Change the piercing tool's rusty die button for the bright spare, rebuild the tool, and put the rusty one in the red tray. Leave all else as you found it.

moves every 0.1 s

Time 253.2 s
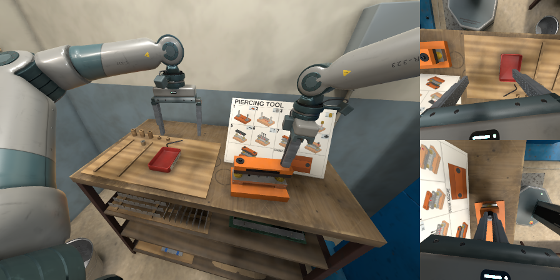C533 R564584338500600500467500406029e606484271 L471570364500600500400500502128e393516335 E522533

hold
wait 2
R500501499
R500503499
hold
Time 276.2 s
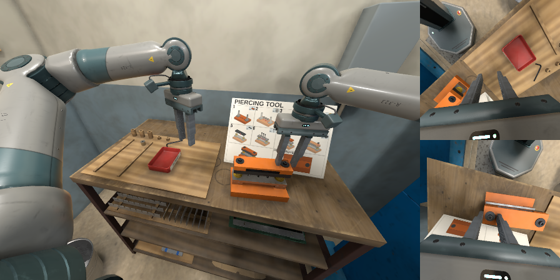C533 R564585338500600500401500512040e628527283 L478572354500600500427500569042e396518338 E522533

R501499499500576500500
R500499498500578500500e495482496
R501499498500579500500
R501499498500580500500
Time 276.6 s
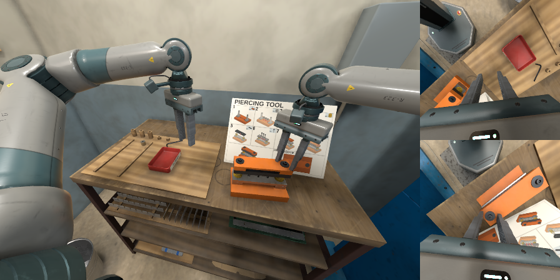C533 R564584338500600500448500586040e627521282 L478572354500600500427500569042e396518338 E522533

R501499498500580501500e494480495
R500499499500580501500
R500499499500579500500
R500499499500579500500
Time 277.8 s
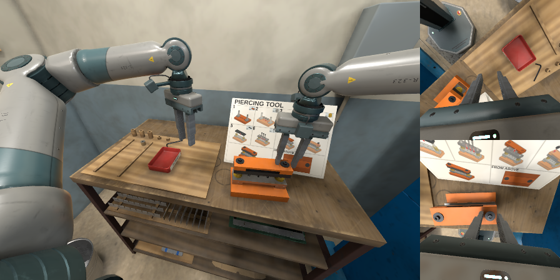C533 R563584338500600500592500462040e620501275 L478572354500600500427500569042e397518338 E522533

R501499498500580500500e479473495
R501499498500580500500
R501500498500579500500
R501500499500579500500
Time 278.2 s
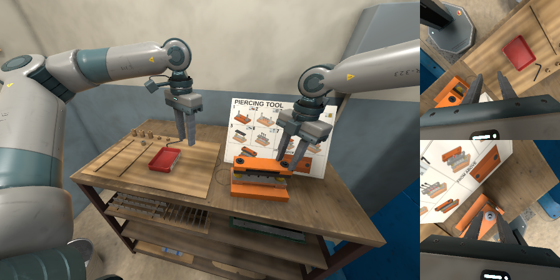C533 R564585338500600500533500406040e614493273 L478572354500600500427500569042e397518338 E522533

R501501499500567500500
R501500499500545499500
R501500499500523500461
R501499499500509500500
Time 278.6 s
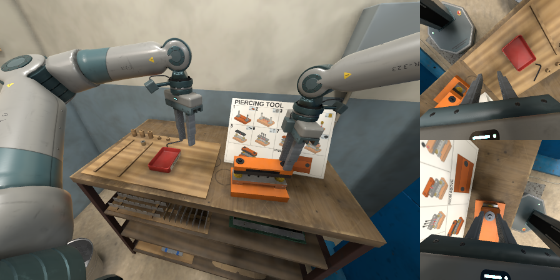C533 R564585338500600500485500401029e609487272 L478572354500600500427500569042e397518339 E522533

hold
hold
R501500499500488500500
R501500499500465500500
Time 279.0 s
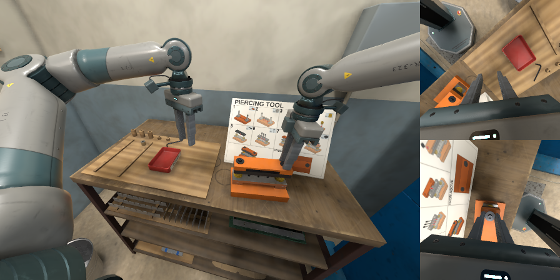C533 R564585338500600500489500401029e609487272 L478572354500600500427500569042e397518339 E522533

R501500499500443500500e516520508
R501500499500429500500
R501500499500424500500
R501500499500422500500
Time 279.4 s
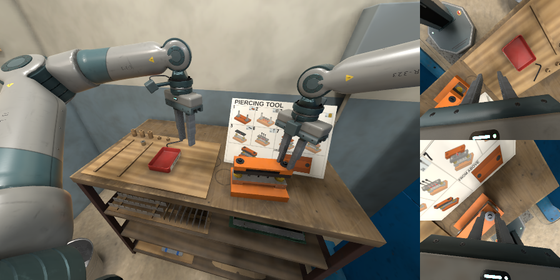C533 R564585338500600500556500417029e614493273 L478572354500600500427500569042e397518339 E522533

R501500499500421500500
R501500499500420500500e517529510
R501500499500420501500
R501500499500420501500
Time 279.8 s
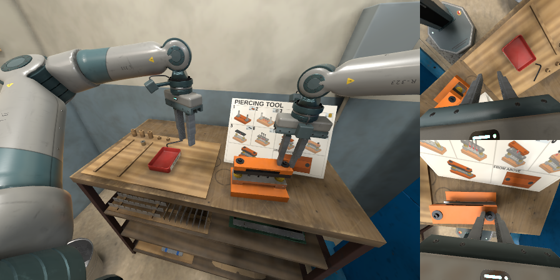C533 R564585338500600499599499486029e620502276 L478572354500600500427500569042e396518339 E522533

R501500499500421501500e512526509
R501500499501421501500
R500500499501421501500
R500499499500420501500
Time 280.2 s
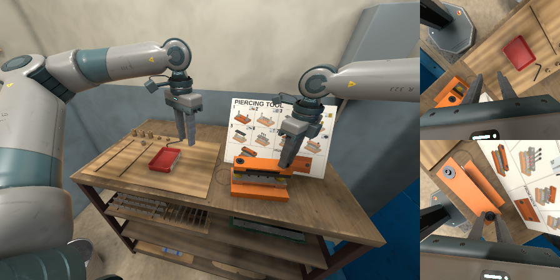C533 R564585338500600500577500564029e624509278 L478572354500600500427500569042e396518338 E522533

R500499499500420500500e506523509
R500499499500420500500
R500499499500421501500
R500499499500421501500e504521508
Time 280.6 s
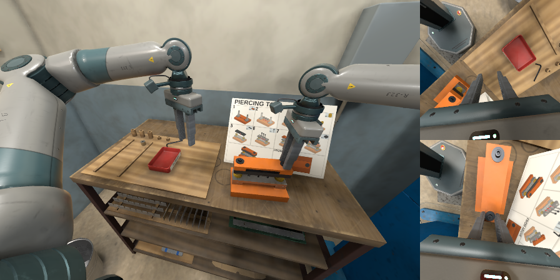C533 R564585338500600500504500600029e626516280 L478572354500600500427500569042e396518338 E522533

R500499499500421501500
R500499499500420500500
R500499498500420500500e502518507
R500499498500420500500
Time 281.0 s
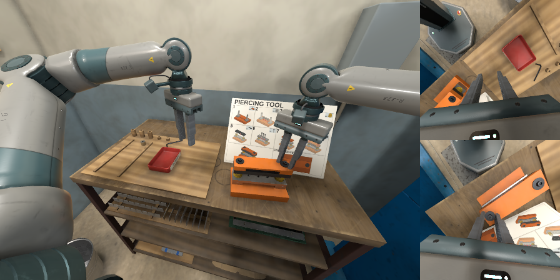C533 R564585338500600500429500570029e628522282 L478572354500600500427500569042e396518338 E522533

R500499498500420500500
R500499498500420500500
R500499498500433500500e500515506
R501499498500455500500
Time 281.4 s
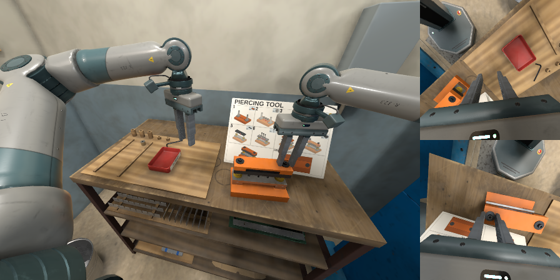C533 R563585338500600500400500506029e628528283 L478572354500600500427500569042e396518338 E522533

hold
hold
hold
hold
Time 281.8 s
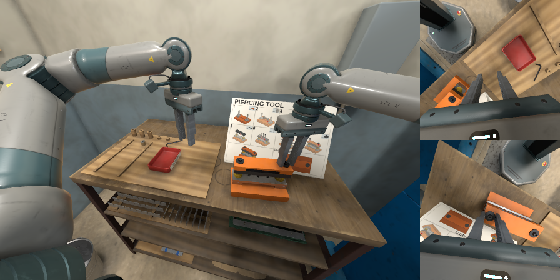C533 R564584338500600500401500486029e629528284 L478572354500600500427500569042e396518338 E522533

hold
R501500498500500500511
hold
hold
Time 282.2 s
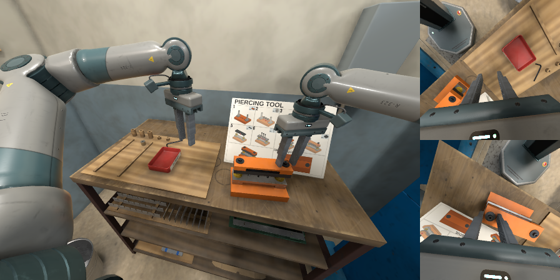C533 R564584338500600500401500486040e629528284 L478572354500600500427500569042e396518338 E522533

R500500499
R500499499500513500500
R500499499500535500500
R500498499500556500500e497488498
R500498499500570500500
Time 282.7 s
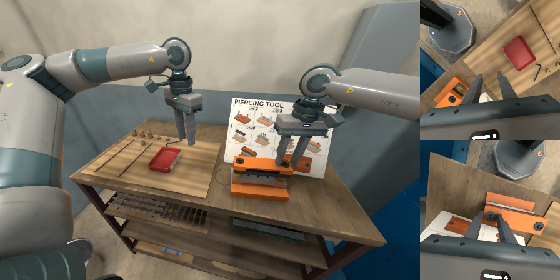C533 R564584338500600500401500512040e628527283 L478572354500600500427500569042e396518338 E522533

R501499499500576500500
R500499498500579500500e496482496
R501499498500579500500
R501499498500579500500
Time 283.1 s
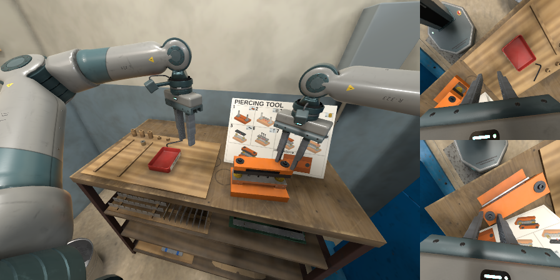C533 R564584338500600500440500580040e627522282 L478572354500600500427500569042e396518338 E522533

R500499498500579500500e494481495
R500500499501580500500
R501499499501580500500
R501499499501580500500e492479495
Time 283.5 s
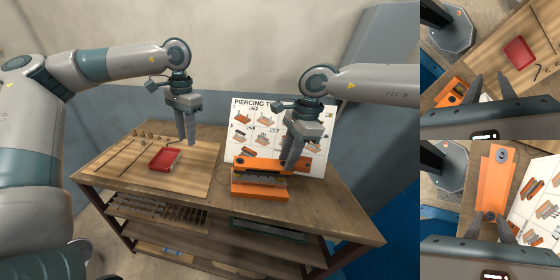C533 R564584338500600500519500598040e626516280 L478572354500600500427500569042e396518338 E522533

R501499499500579500500
R500499499500579500500
R500500499500579500500e489477495
R501499498501580500500
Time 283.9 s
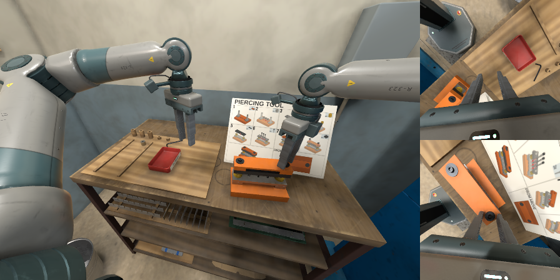C533 R563584338500600499585500552040e624509278 L478572354500600500427500569042e396518338 E522533

R501499498501580500500
R501499498501580500500e485475494
R500499499500579500500
R500499499500579500500
